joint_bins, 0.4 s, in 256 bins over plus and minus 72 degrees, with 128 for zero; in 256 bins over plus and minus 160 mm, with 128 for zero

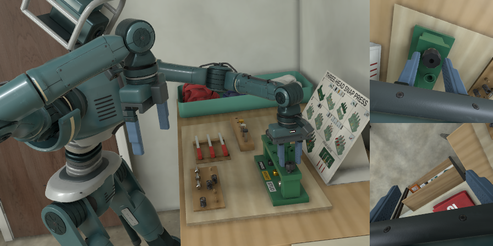R joints 129 57 -100 108 -63 105 -127, 383 -260 410, 0 0 -100, 0 100 0, 110. L joints 78 16 -75 53 74 -92 155, 602 135 152, 0 0 -100, -87 -48 0, 38. Torso joints 423. Base. Camera 763 -889 735, -40 83 -39, 92 38 -12

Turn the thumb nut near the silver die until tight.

128 128 128 128 128 128 128 255 127 128 128 128 127 129 128 94 128 128 128 128
